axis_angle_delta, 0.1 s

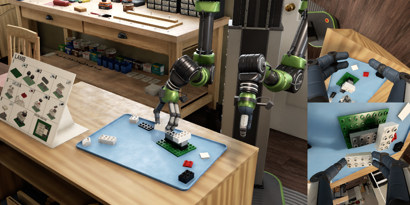R 482 -344 87, 47 -10 -88, 63 74 25, 57, tips 0 -36 145, 12 38 146, -12 38 147. L 573 -50 134, 0 0 -100, 99 -12 0, 42, tips 0 30 130, 12 -29 131, -12 -29 131. Base. Camera 1806 -136 827, -89 -17 -43, -18 98 -1

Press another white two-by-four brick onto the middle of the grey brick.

right position: 0.1 1.6 1.1; rotation: -0.26 0.45 0.86 30.3; gripper: 4.3; thumb: 0.0 2.8 -0.8; index: 0.0 -2.5 -0.5; middle: 0.0 -2.5 -0.5
left position: 0.0 0.0 0.0; thumb: 0.0 0.0 0.0; index: 0.0 0.0 0.0; middle: 0.0 0.0 0.0
base: 0.0 0.0 0.0
